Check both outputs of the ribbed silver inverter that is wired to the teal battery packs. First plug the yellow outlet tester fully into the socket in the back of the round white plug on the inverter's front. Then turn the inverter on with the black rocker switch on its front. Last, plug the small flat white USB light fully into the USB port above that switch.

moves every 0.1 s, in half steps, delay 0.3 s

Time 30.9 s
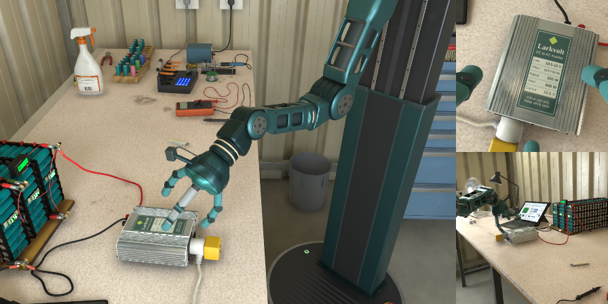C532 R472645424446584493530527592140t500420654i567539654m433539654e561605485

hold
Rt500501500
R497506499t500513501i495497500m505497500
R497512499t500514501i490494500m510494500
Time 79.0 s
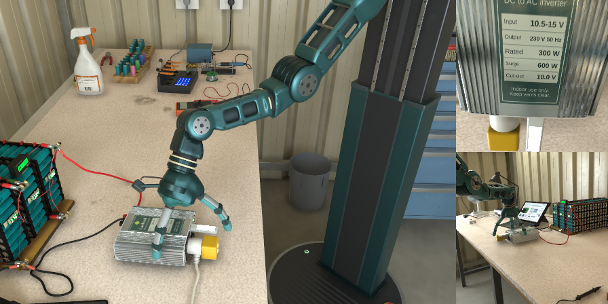C532 R475659426507600500555497584148t500400643i588551641m416548644e536588474

R502498499
R502492499
R502482499
R504468500
R508458499
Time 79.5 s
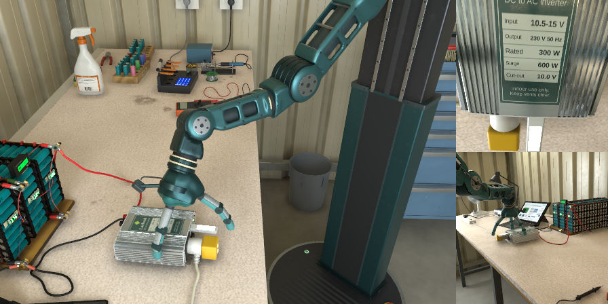C532 R475659426507600500555497584148t500402644i586549643m415549644e537589474

R508450499
R508448499
R508448499
R508452499
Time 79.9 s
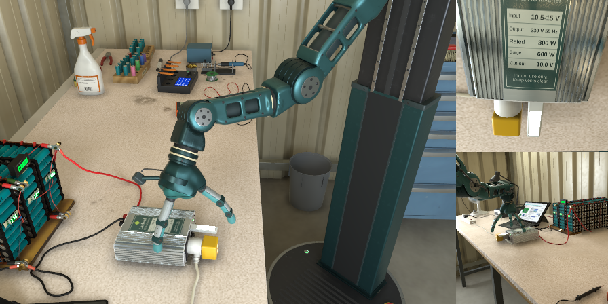C532 R476652426506600500555497584148t500402644i586549643m415549644e539591475

R504464500
R502476499
hold
hold
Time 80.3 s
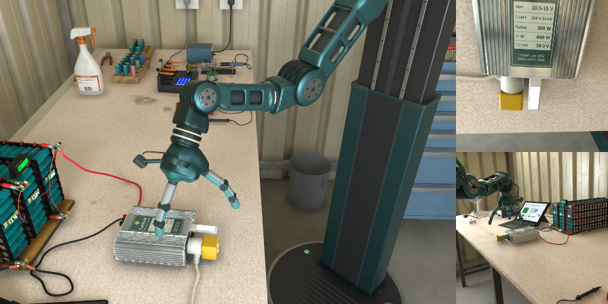C532 R478641426506600499555497584148t500402644i586549643m415549644e539591475

R500500500
hold
hold
hold
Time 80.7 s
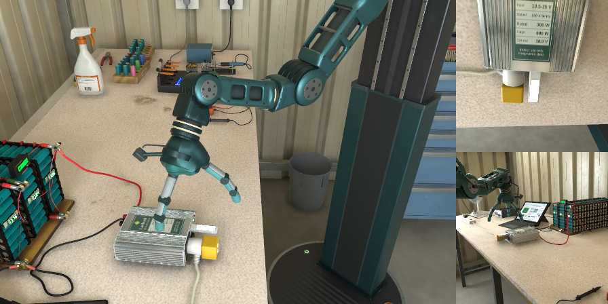C532 R478639426507600500555497584148t500402644i586549643m415549644e539591475

hold
hold
hold
hold
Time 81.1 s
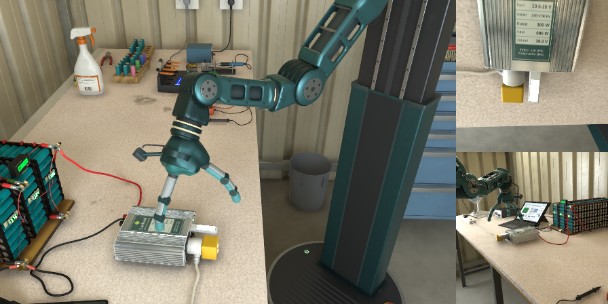C532 R478639426507600500555497584148t500402644i586549643m415549644e539591475

hold
hold
hold
hold
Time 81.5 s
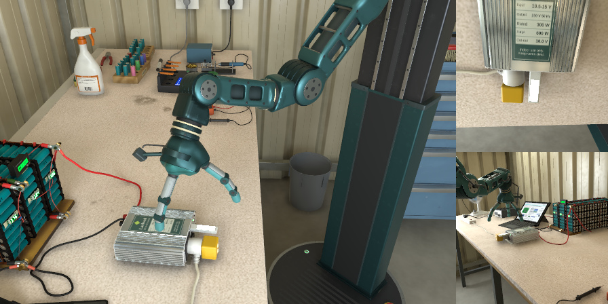C532 R478639426507600500555497584148t500402644i586549643m415549644e539591475

done
